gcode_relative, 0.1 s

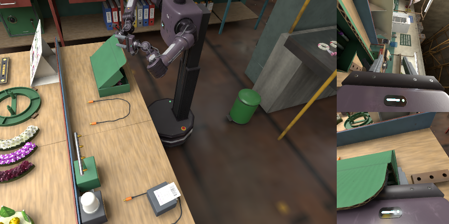R 491 -223 155, 76 0 -65, -6 -100 -6, 26. L 449 -63 300, 80 -60 -3, 4 0 100, 56. Base. Camera 680 1289 1187, -29 -57 -76, -93 35 9

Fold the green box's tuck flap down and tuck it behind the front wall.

T1 G91 G1 X-4.6 Y-0.6 Z3.6 A-0.3 B-0.2 C0.2 S26.2
T2 G91 G1 X0.0 Y0.0 Z0.0 A0.0 B0.0 C0.0 S56.2
